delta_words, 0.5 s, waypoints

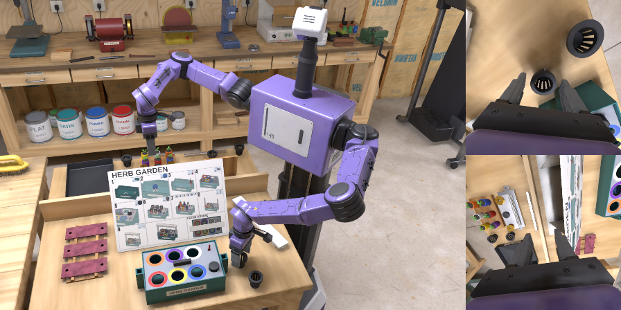R -267 841 1191, 1 100 0, 25 0 -97, 44. L 74 1103 918, 0 100 0, -51 1 -86, 67. Base. Camera 1152, 2 59 81, 100 -4 0

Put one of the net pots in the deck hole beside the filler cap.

R right 0 tipaway 0 open 1 L right 0 ccw 1 close 22 B500500501
